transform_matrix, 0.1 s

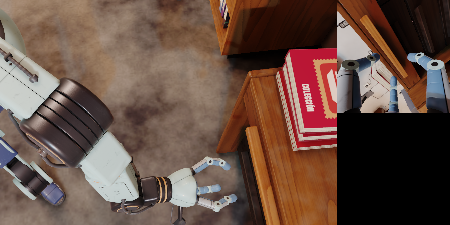R 574 193 69, 65 69 -32, -74 50 -44, 71, tips 0 -43 147, 38 22 146, -38 22 146. Camera 583 -58 1001, -23 32 -92, 79 61 1
matrix: 0.147 -0.744 0.652 0.574 -0.523 0.501 0.689 0.193 -0.840 -0.442 -0.315 0.069; gripper: 0.071; thumb: 0.000 -0.043 0.147; index: 0.038 0.022 0.146; middle: -0.038 0.022 0.146

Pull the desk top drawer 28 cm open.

matrix: 0.220 -0.690 0.689 0.580 -0.463 0.548 0.697 0.200 -0.859 -0.473 -0.199 0.066; gripper: 0.072; thumb: 0.000 -0.043 0.146; index: 0.037 0.022 0.147; middle: -0.037 0.022 0.147
